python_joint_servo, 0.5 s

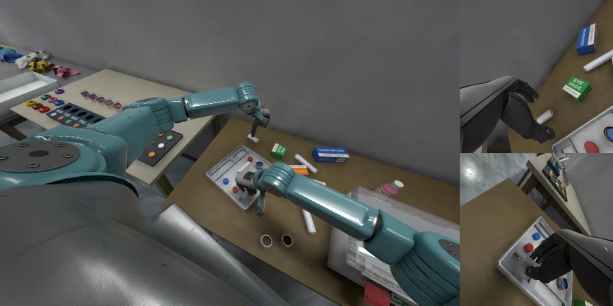R joints 70 -2 -96 85 52 -52 6, 379 158 51, 13 -10 -99, 9 99 -9, 14, tips 15 32 124, 21 60 126, 4 61 125. L joints 67 44 -64 87 46 -63 40, 614 264 138, -1 0 -100, -100 4 1, 70, tips 15 -4 124, 21 -89 125, 4 -89 125. Torso joints 303. Base. Camera 130 47 594, 50 39 -77, 62 -79 0
right.servo_j([1.222, -0.033, -1.676, 1.477, 0.904, -0.908, 0.112])
right.gripper.move(0.014)
right.move_thumb(0.015, 0.032, 0.124)
right.move_index(0.021, 0.060, 0.126)
right.move_middle(0.004, 0.061, 0.125)
left.servo_j([1.162, 0.767, -1.110, 1.519, 0.796, -1.105, 0.695])
left.gripper.move(0.070)
left.move_thumb(0.015, -0.004, 0.124)
left.move_index(0.021, -0.089, 0.125)
left.move_middle(0.004, -0.089, 0.125)
torso.move(0.303)
base.move(0.000, 0.000, 0.000)

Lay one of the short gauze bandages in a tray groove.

right.servo_j([1.151, -0.030, -1.660, 1.448, 0.850, -0.893, 0.071])
right.gripper.move(0.013)
right.move_index(0.021, 0.060, 0.125)
left.servo_j([1.161, 0.767, -1.110, 1.518, 0.796, -1.103, 0.695])
left.move_index(0.021, -0.088, 0.125)
left.move_middle(0.004, -0.088, 0.125)
